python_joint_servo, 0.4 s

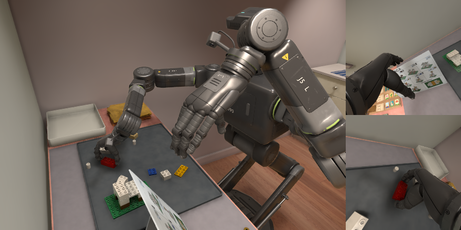R joints 96 30 -101 86 55 -93 113, 597 -210 31, 0 0 -100, 59 -81 0, 69, tips 15 5 124, 23 89 126, 6 89 126, -10 40 66, -22 39 60. L joints 111 42 -51 90 71 -111 38, 525 258 397, 0 0 -100, -100 0 0, 96, tips 15 12 123, 21 -106 124, 4 -106 125, -13 -107 122, -28 -104 102. Torso joints 205. Base. Camera 782 545 656, -48 -73 -48, -84 54 2
right.servo_j([1.675, 0.525, -1.756, 1.507, 0.955, -1.619, 1.978])
right.gripper.move(0.069)
right.move_thumb(0.015, 0.005, 0.124)
right.move_index(0.023, 0.089, 0.126)
right.move_middle(0.006, 0.089, 0.126)
right.move_ring(-0.010, 0.040, 0.066)
right.move_little(-0.022, 0.039, 0.060)
left.servo_j([1.930, 0.739, -0.889, 1.567, 1.242, -1.938, 0.659])
left.gripper.move(0.096)
left.move_thumb(0.015, 0.012, 0.123)
left.move_index(0.021, -0.106, 0.124)
left.move_middle(0.004, -0.106, 0.125)
left.move_ring(-0.013, -0.107, 0.122)
left.move_little(-0.028, -0.104, 0.102)
torso.move(0.205)
base.move(0.000, 0.000, 0.000)

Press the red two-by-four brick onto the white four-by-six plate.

right.servo_j([1.667, 0.526, -1.758, 1.508, 0.948, -1.615, 1.983])
right.gripper.move(0.057)
right.move_thumb(0.015, 0.009, 0.124)
right.move_index(0.023, 0.082, 0.126)
right.move_middle(0.007, 0.083, 0.126)
right.move_little(-0.021, 0.039, 0.060)
